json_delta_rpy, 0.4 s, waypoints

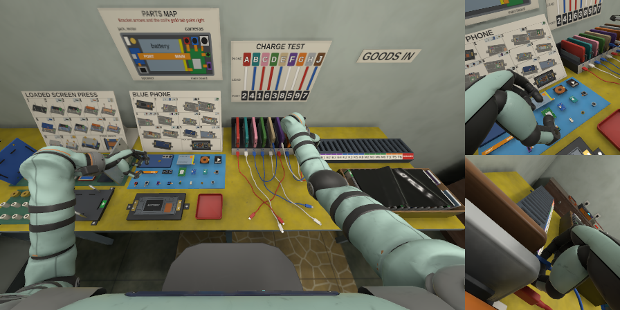R 581 -368 882, 3 -19 -98, -8 -98 19, 0, tips 13 32 90, 16 44 91, 6 37 56. L 377 284 1013, -8 -57 -82, -99 15 0, 14, tips 14 -21 91, 14 -58 91, 6 -37 62. Base. Head 0 49. Camera 97 0 1443, 62 0 -79, 0 -100 0

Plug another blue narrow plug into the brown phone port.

{"right": {"position": {"x": 2.6, "y": 0.6, "z": 0.9}, "rotation": {"roll": 0.5, "pitch": -0.4, "yaw": -0.5}, "thumb": {"thumb_x": 5.7, "thumb_y": 23.9, "thumb_z": -18.3}, "index": {"index_x": 5.8, "index_y": -22.5, "index_z": -20.4}, "middle": {"middle_x": 0.0, "middle_y": 0.0, "middle_z": -2.0}}, "left": {"position": {"x": 0.8, "y": 0.0, "z": -0.5}, "grip": 0.18, "thumb": {"thumb_x": 0.0, "thumb_y": 0.1, "thumb_z": 0.0}, "index": {"index_x": 0.0, "index_y": -0.1, "index_z": 0.0}, "middle": {"middle_x": 0.0, "middle_y": -0.1, "middle_z": 0.0}}, "base": {"forward": 0.0, "left": -0.1, "turn_left": 0.0}}
